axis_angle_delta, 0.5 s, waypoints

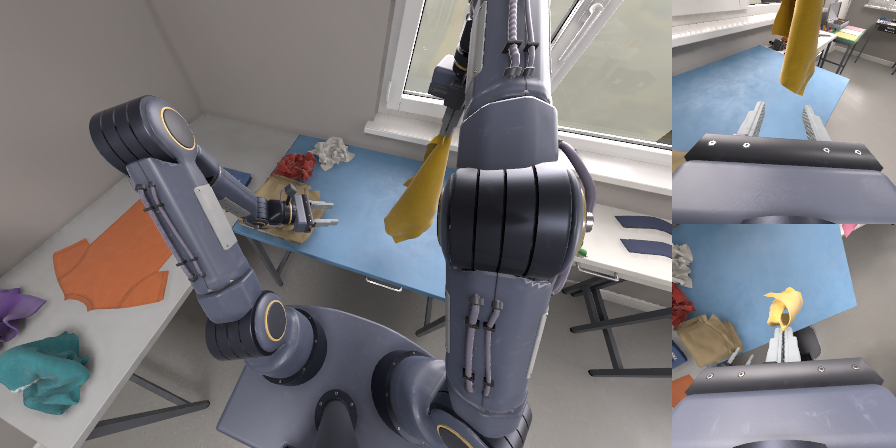R 525 -65 1274, 16 -6 -99, -34 -94 0, 2. L 433 169 989, 50 -80 -34, -85 -53 0, 54. Base. Camera 40 24 1556, 53 18 -83, 32 -95 0

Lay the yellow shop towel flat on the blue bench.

right position: 0.1 -0.1 -0.1; rotation: 0.00 -0.01 1.00 16.9; gripper: 0.1
left position: 0.8 -0.7 -1.0; rotation: -0.13 0.12 -0.98 1.1
base: 0.0 0.0 0.0
